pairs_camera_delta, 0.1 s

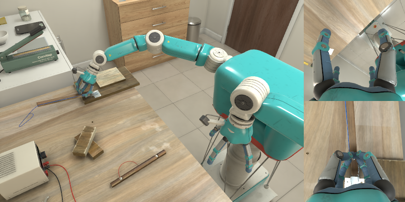R -377 -44 1146, -54 81 24, 5 -25 97, 9, tips 0 -6 120, 3 0 119, 0 17 122, -19 0 122. L 229 146 646, 1 75 66, -51 -57 65, 126, tips 0 73 123, 73 0 123, 0 -73 123, -73 0 123. Camera 797, -1 -74 -67

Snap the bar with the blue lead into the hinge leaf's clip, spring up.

R: position x=-2 y=+1 z=+0 rotation rx=+0.5 ry=+1.4 rz=-0.1 grip=-9 thumb thumb_x=+0 thumb_y=+21 thumb_z=-17 index index_x=-28 index_y=+0 index_z=-27 middle middle_x=-5 middle_y=-33 middle_z=-26 ring ring_x=+38 ring_y=-3 ring_z=-31 | L: position x=+0 y=+0 z=+0
